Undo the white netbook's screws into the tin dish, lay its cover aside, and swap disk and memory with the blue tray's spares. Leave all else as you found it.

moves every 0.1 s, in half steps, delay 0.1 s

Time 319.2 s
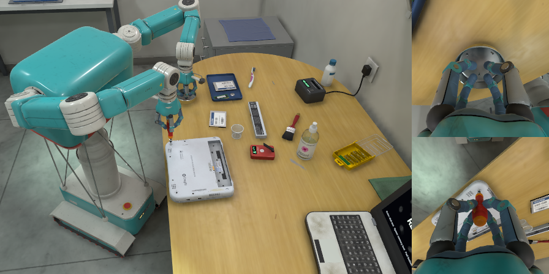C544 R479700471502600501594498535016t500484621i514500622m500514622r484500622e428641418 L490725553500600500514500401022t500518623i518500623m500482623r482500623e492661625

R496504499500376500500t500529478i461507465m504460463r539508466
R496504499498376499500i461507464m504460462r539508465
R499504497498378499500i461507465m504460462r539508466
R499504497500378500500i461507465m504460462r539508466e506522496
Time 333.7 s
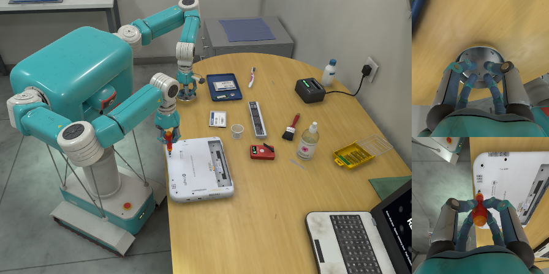C544 R479701456502600499585498448016t500485621i514500622m500514622r484500622e426658406 L490725553500600500514500401022t500517623i517500623m500482624r483500623e492661625

R496504500500380500500t500530477i461507464m505461464r539507465e498510495
R496504500500382500500i461507464m505461464r539507465
R496504500500382500500i461507464m505461464r539507465
R498504499498380499500i461507464m505461464r539507465
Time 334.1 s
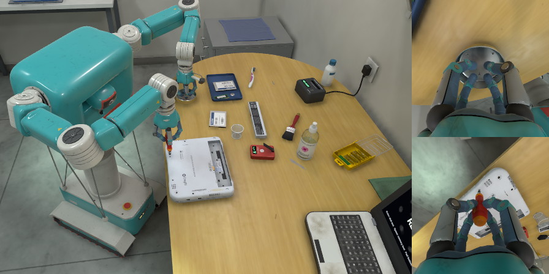C544 R478701456503600501595497531016t500485621i514500622m500514622r484500622e426660406 L490725553500600500514500401022t500517623i517500623m500482624r483500623e492660625

R498504499498380499500i461507464m505461464r539507465
R496504499500378500500i461507464m505461464r539507465
R496504499500380500500i461507464m505461464r539507465e504512501
R498504499498382499500i461507464m505461464r539507465
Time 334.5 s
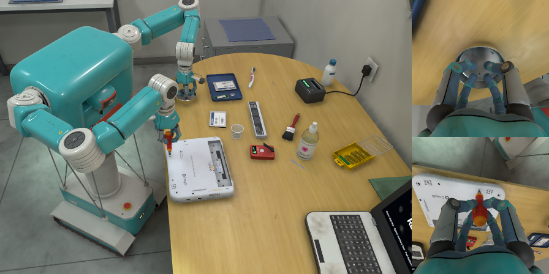C544 R478701456502600502536497593016t500485621i514500622m500514622r484500622e426663405 L490725553500600500514500401022t500517623i517500623m500482624r483500623e492661625

R498504499498380499500i461507464m505461464r539508465e503498503
R498504499500380500500i461507464m505461464r539508465e499484502
R498504499500380500500i461507464m505461464r539508465
R498504499500378500500i461507464m505461464r539508465
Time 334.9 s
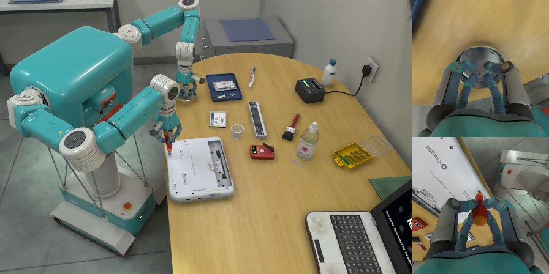C544 R478701455499600502453498588016t500485621i514500622m500514622r484500622e426662406 L490725553500600500514500401022t500517623i517500623m500482624r483500623e492660625

R500504500500380500500i461507464m505461464r539508465e505506504
R500504500498380499500i461507464m505461464r539508465e499488502
R500504500498380499500i461507464m505461464r539508465
R500504500500388500500i461507464m505461464r539508465e503500503
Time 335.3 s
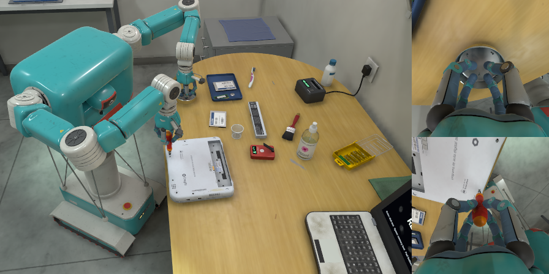C544 R478701455498600501402498520016t500485621i514500622m500514622r484500622e427661406 L490725553500600500514500401022t500517623i517500623m500482624r483500623e492661625

R500504500500428500500i461507464m505461464r539508465
R497504501500474500500i461507464m505461464r539508465
R497504501i461507464m505461464r539508465
Ri461507464m505461464r539508465
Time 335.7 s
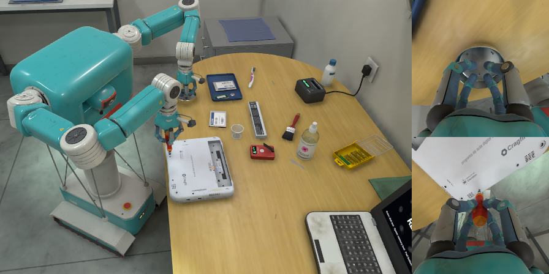C544 R478701455498600499405498468016t500485621i514500622m500514622r484500622e427661407 L490725553500600500514500401022t500517623i517500623m500482624r483500623e492661625

Ri461507464m505461464r539508465
R497500501i461507464m505461464r539508465
R497496501499506502500i461507464m505461464r539508465
R497494501499546502500i461507464m505461463r539508465
